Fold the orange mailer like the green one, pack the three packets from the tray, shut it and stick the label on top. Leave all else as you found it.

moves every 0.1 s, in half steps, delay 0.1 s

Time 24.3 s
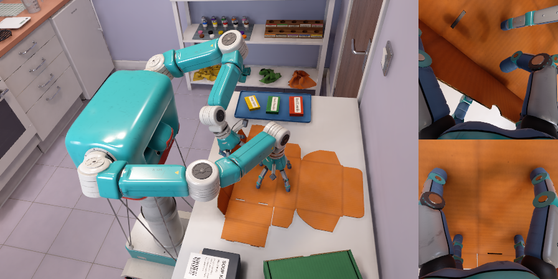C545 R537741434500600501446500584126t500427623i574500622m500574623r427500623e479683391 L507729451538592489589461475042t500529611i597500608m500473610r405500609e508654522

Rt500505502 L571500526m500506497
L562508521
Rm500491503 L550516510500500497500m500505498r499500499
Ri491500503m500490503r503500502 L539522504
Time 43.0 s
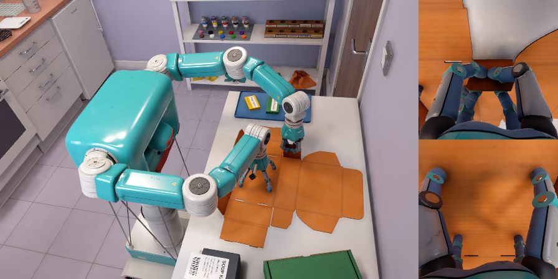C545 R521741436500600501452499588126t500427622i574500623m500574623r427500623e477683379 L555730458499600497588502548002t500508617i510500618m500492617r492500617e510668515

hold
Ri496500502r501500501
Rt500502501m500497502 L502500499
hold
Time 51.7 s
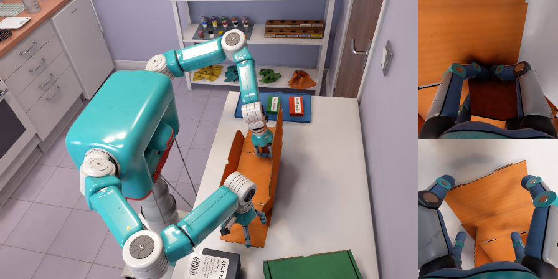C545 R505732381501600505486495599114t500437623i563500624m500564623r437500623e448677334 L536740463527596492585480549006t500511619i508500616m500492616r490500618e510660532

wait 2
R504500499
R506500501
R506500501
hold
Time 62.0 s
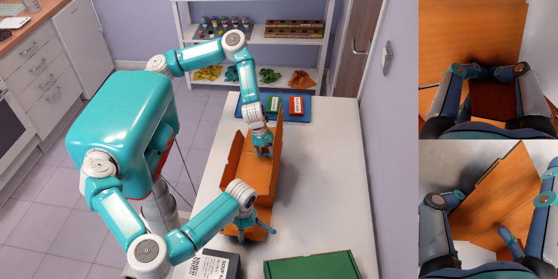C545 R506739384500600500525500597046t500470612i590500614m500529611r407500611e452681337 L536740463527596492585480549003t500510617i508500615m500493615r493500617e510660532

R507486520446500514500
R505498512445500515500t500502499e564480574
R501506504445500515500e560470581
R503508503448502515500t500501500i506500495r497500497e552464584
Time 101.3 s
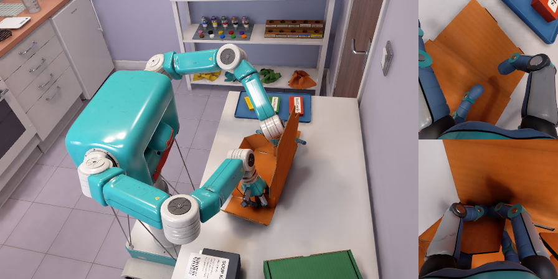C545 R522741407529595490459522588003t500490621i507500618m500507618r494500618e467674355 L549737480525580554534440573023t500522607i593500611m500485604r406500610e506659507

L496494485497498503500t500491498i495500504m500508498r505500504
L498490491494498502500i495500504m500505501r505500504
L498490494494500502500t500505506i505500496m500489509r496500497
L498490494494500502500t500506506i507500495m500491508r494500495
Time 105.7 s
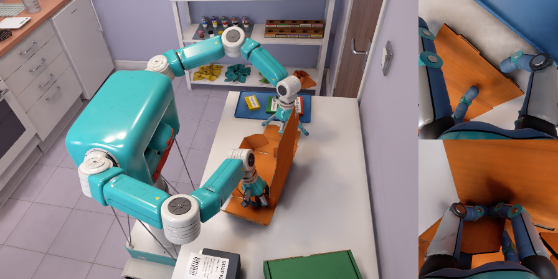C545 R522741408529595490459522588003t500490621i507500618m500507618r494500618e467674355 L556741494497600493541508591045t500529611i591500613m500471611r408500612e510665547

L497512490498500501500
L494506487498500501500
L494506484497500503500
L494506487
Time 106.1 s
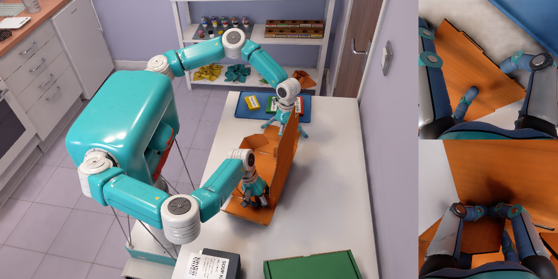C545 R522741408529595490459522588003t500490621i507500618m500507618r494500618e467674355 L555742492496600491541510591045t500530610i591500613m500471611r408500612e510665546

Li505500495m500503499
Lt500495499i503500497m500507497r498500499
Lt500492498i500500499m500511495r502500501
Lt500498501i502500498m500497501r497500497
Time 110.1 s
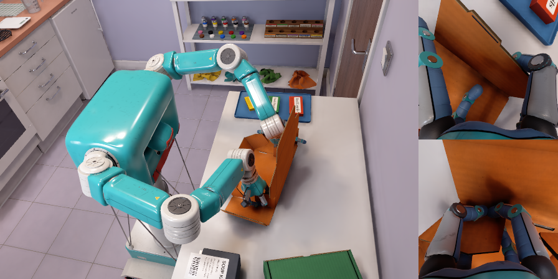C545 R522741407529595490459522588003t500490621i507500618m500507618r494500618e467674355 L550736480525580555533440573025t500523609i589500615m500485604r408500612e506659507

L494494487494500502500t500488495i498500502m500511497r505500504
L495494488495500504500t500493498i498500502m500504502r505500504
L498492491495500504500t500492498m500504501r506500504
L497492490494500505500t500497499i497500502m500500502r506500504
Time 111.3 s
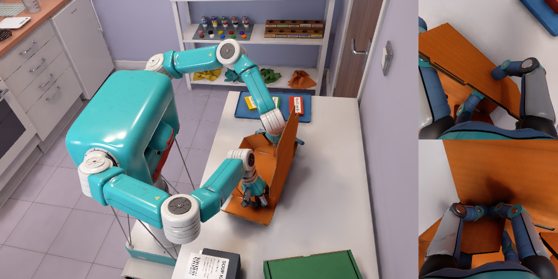C545 R522741408529595490459522588003t500490621i507500618m500507618r494500618e467674355 L548732476520588544535452580000t500515610i590500614m500501600r411500614e507656511

L497502490492502506500t500487491i494500504m500504500r505500503
Lt500486489i494500504m500504498
Li494500503m500504497
L498500491497500503500i494500503m500504496r504500502
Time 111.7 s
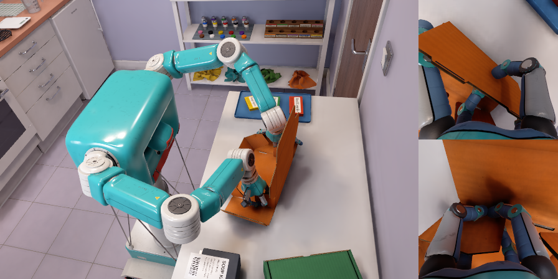C545 R522741407529595490459522588003t500490621i507500618m500507618r494500618e467674355 L547733476519589541536455581000t500515611i585500617m500502602r416500618e507656512

Li494500503r505500503
Li495500503r505500503
Lr504500502
Li496500502
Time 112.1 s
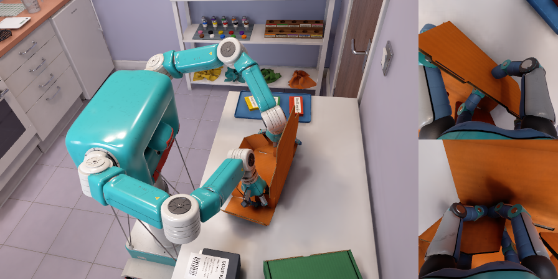C545 R522741407529595490459522588003t500490621i507500618m500507618r494500618e467674355 L547732476519589541536455582000t500515612i579500620m500502602r420500620e507656512

L489496493493498504500i496500502
L476484494487494506500r503500501
L468474496481490508500
L465470495478488511500
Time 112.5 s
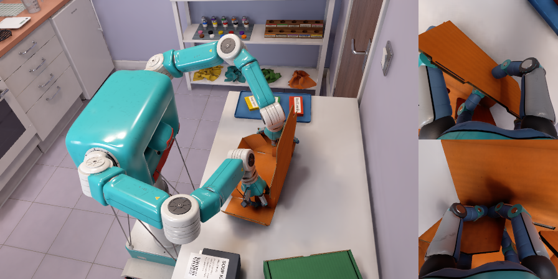C545 R522741407529595490459522588003t500490621i507500618m500507618r494500618e467674355 L545730476516592537534460585000t500515612i576500621m500502602r423500621e507654515

L465468493476488509500
L467470491476488509500
L467470489476488509500
L471470480475490508500
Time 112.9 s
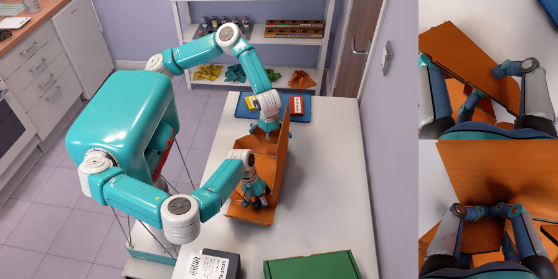C545 R522741407529595489458522588002t500491620i508500618m500506618r493500619e467674355 L537723475507597521526478594000t500515612i576500622m500502602r424500622e506647526

L472470476474492509500
L474472475474492509500
L479478478478494508500
L488488486r498500499
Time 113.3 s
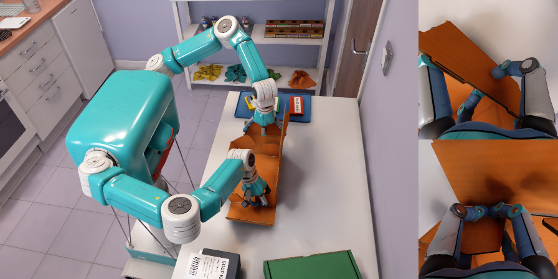C545 R522741408529595490458522588002t500491620i507500618m500506618r493500619e467674355 L532717471501600506521494598000t500514611i576500622m500501602r428500623e505645533

Lm500505497
Lt500487490
hold
Lm500506496
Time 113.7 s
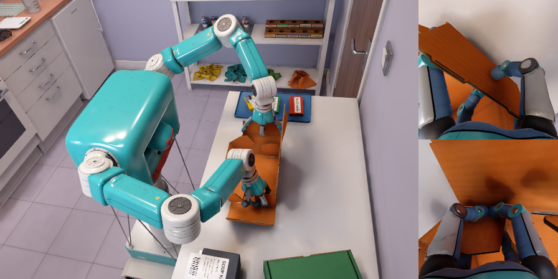C545 R522741408529595490458522588002t500491620i507500618m500506618r493500619e467674355 L531717471501600505521495598000t500514611i575500622m500501602r429500623e505645533

hold
hold
hold
Lt500488491
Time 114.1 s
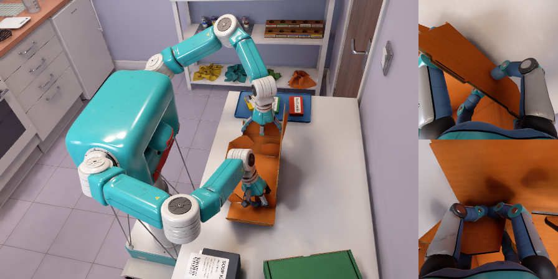C545 R522741408529595490458522588002t500491620i507500618m500506618r493500619e467674355 L531717471501600505521495598000t500514611i575500622m500501602r429500624e505645533

Lt500496500m500498506
Lt500517512i498500501m500472522r497500499
Lt500540516m500446524
Lt500552511i498500501m500433515r498500500
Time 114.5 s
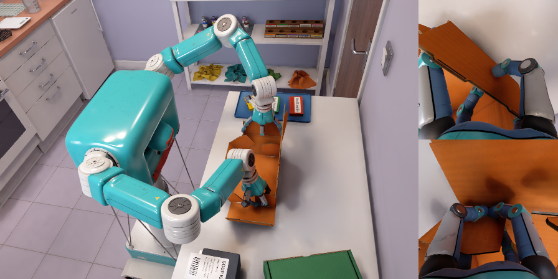C545 R522741408529595490458522588002t500491620i507500618m500506618r493500619e467674355 L531717471501600504521496598035t500529623i574500622m500481621r429500624e505645533

Lt500536503m500452504
Lt500522496m500472496
Lt500511496m500486496r498500499
hold
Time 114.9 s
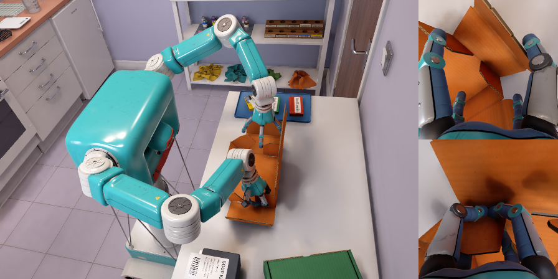C545 R522741408529595490459522588002t500491620i507500618m500506618r494500618e468674355 L531717471500600504521496598123t500569624i573500623m500432625r429500624e505645533

Lt500504499
hold
Lr497500498
hold
hold
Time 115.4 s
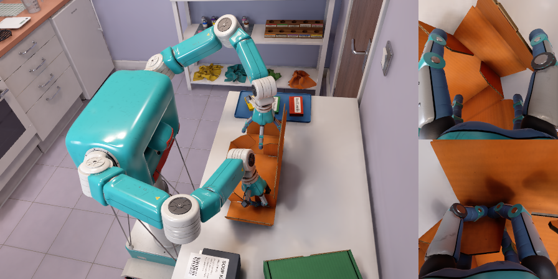C545 R522741408529595490459522588002t500491620i507500618m500506618r494500618e468674355 L531717471500600504521496598126t500573623i573500623m500428623r429500623e505645533

Lr496500499
Lr496500499
hold
L502498499499500498500
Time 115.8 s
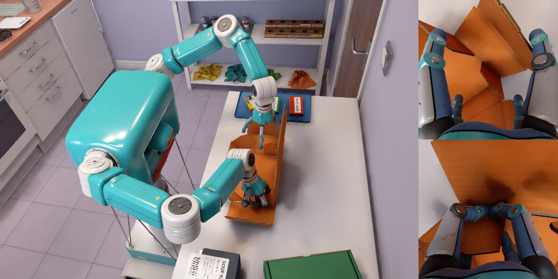C545 R522741408529595490459522588002t500491620i507500618m500506618r494500618e468674355 L531717471500600504521496598126t500573623i573500623m500428623r427500623e505645533

hold
hold
hold
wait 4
Lr499500499
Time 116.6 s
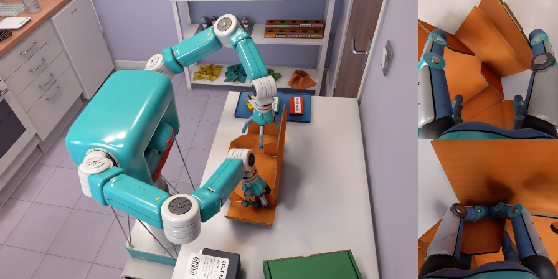C545 R522741408529595490459522588002t500491620i507500618m500506618r494500618e468674355 L531717471501600503521497598126t500573623i573500623m500428623r427500623e505645534

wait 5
Lr498500500
hold
hold
hold
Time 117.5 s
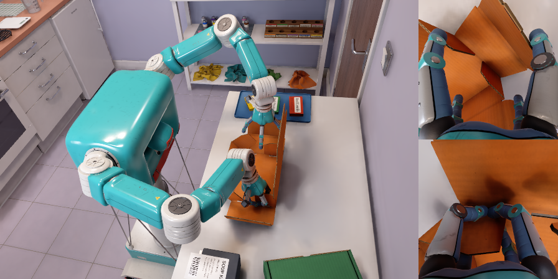C545 R522741408529595490459522588002t500491620i507500618m500506618r494500618e468674355 L531717471501600503521497598126t500573623i573500623m500428623r427500623e505645534

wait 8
Lr499500499
hold
hold
hold
Lr498500499
hold
hold
hold
hold
Lr498500499
hold
hold
Lr497500499
hold
hold
hold
hold
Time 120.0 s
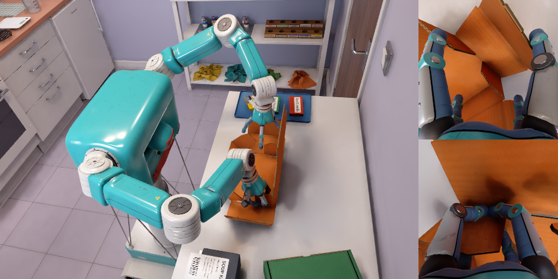C545 R522741408529595490459522588002t500491620i507500618m500506618r494500618e468674355 L531717471501600503521497598126t500573623i573500623m500428623r427500623e505645534

hold
Lr499500499
hold
Lr499500500
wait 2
Rt500522483i472500477m500472476r527500476 L487490472496530501500
Rt500524481i471500474m500470473r529500473 L477482444494558502500
Ri470500473r529500472 L476484418494572502500
Rt500524481 L482498410498572501500r501500500
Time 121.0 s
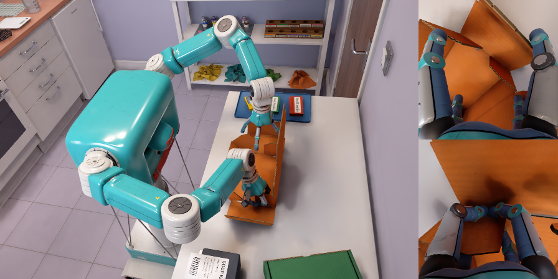C545 R522741408529595490458522588002t500491620i507500618m500506618r494500618e468674355 L528715463500600501547499589126t500573623i573500623m500428623r426500623e506646528

L486512415500566500500
L490526425500556500500
L494554453498538501500t500497501
L499582477498522501500t500491504
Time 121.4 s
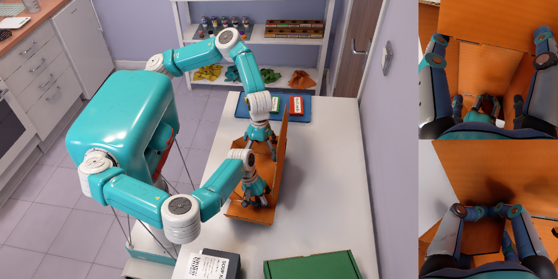C545 R522741408529595490459522588002t500491620i507500618m500506618r494500618e468674355 L525718446501600501580499560126t500581619i568500625m500428623r428500623e506652513

L504598492498514504500t500487506i507500497
L507606499498510507500t500482508i508500497
L509602505496506514500t500477511i504500498
R508504501500500500500 L507502499498500504500t500472512
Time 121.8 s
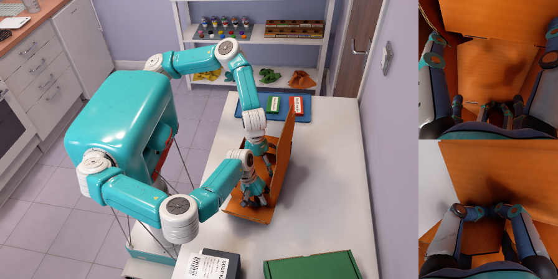C545 R522741408529595490458522588002t500491620i507500618m500506618r494500618e468674355 L524727442507600504584492554126t500588615i574500623m500428623r427500623e506655509

Lt500469513
Lt500472510
Lt500476507i498500501
R500504500 Lt500477506i497500501
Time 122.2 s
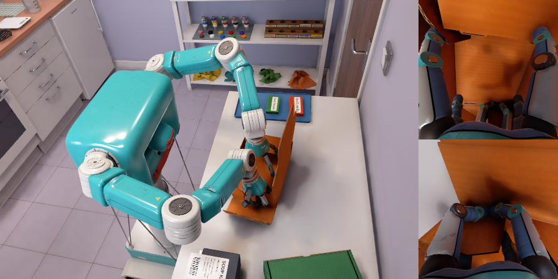C545 R523741408529595490459522588002t500491620i507500618m500506618r494500618e468674355 L525725442510599505584489554126t500575622i576500622m500428623r427500623e505654508

L501506504i497500502
L503488503t500478505i496500502
L504470502496502511500i496500502
L508460504496504511500t500490502i496500502
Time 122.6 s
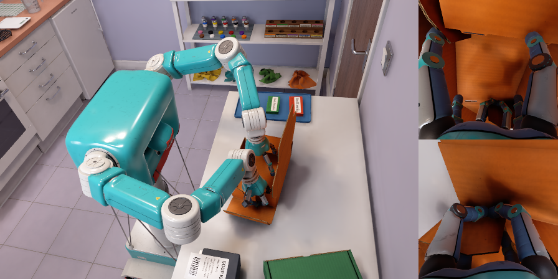C545 R523741408529595490459522588002t500491620i507500618m500506618r494500618e468674355 L525723442508600504584491554116t500558627i574500623m500428623r427500623e505653509

L507460502495504509500t500511498i499500500
L508462504495506509500t500518496
L508470504495508507500t500517495i501500499
L508500504497510500500t500510497
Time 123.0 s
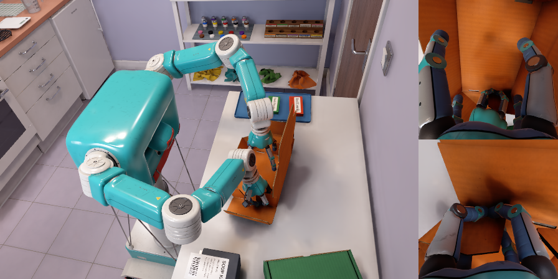C545 R523741408529595491459522588002t500491620i507500618m500506618r494500618e468674355 L527715442501600500587499550125t500566626i572500624m500428623r427500623e506652511

L510530502499514496500
L508550504498514494500
L505558503498510494500
R496504498500500503500 L501558504
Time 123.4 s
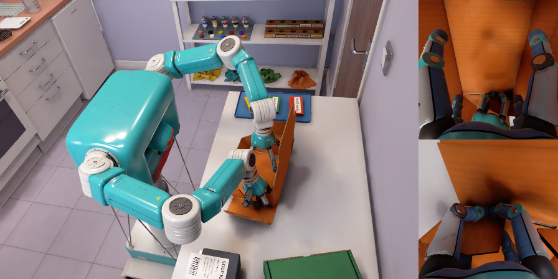C545 R523741408529595491458522588002t500491620i507500618m500506618r494500618e468674355 L529723443504600498591497542126t500573624i572500623m500428623r427500623e507656512

R496504498500498503500 L498558501500502500500
R496504498499496506500 L496556501
R497504500501494510500 L491548502500498500500
R499504498502492512500 L483526504499494498500
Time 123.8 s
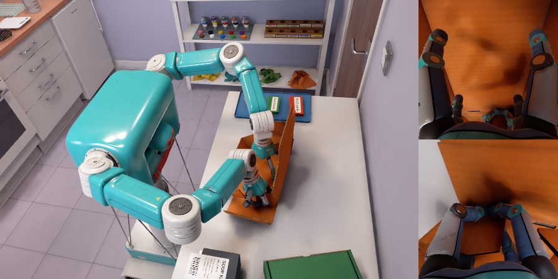C545 R523741408527596491456520588002t500491620i507500618m500506618r494500618e468674355 L529736443504600498591497541126t500573624i572500623m500428623r427500623e508663511

R499504498502490512500m500469471 L475506505500490500500
R497506500502490512500 L474496506500486500500
R497506500502490512500 L472496507500486500500
R498506501502490512500 L472498507500486500500
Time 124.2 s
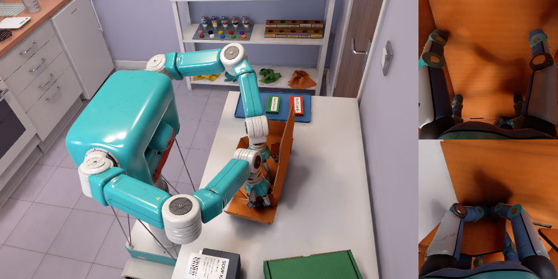C545 R523741407521598495449515585002t500491620i507500618m500506618r493500618e468674355 L524737444505600498588496548126t500573624i571500623m500428623r427500623e508661513

R499508498502490512500 L474500506500488500500
R499514498502494509500 L483500504i504500499
R499520498501498507500 L493496501
R497526497499500508500 L501482502499500498500i507500498
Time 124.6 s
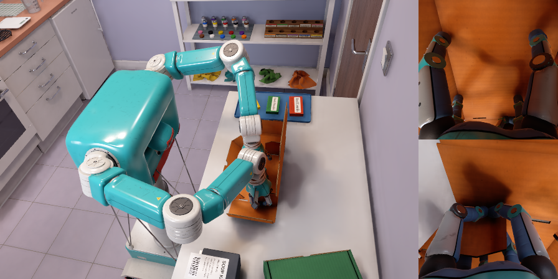C545 R523741408516599497444511582002t500492620i507500618m500506619r493500618e468675356 L520737445506600499584496553126t500573624i568500625m500428623r427500623e508659513

R497530497 L503462500499500496500
L491440505498498488500i502500499
R497530497501500507500 L470432507497500484500i499500500
L449440514495500481500
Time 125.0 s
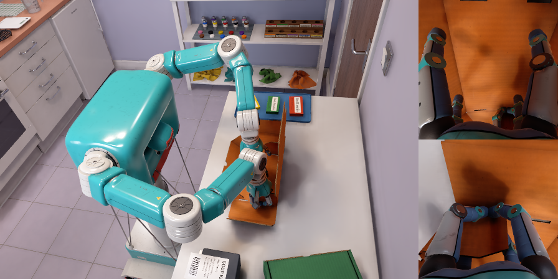C545 R523741408515599497444511582002t500492619i507500618m500506619r493500618e468675356 L518728446512599497584492554126t500572624i574500623m500428623r427500623e506651516

L438456516495500478500
L432478515495500478500
L441494513497500481500
L470500507499500490500
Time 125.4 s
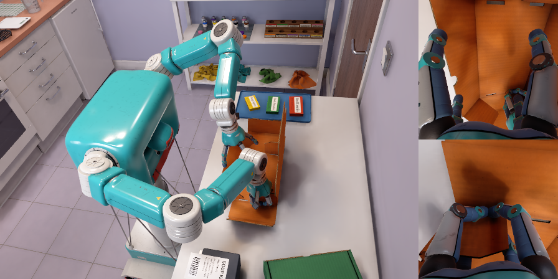C545 R523741408515599498444510582002t500492619i507500619m500506619r493500618e468675356 L506720448526596494582482554126t500573624i573500623m500428623r427500623e503641518

Le493490495
hold
hold
hold
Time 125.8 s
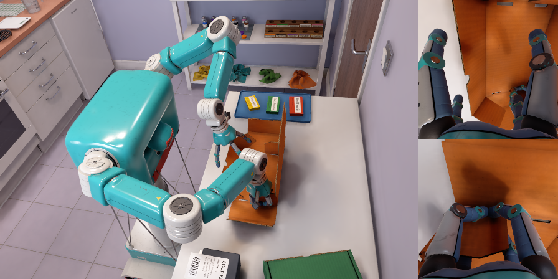C545 R523741408515599497444510582002t500492619i507500619m500506619r493500618e468675356 L502720449530595493581478554126t500573624i573500623m500428623r427500623e501638517

L502520496500502500500
L501538492500504500500
L505540493
L512530495
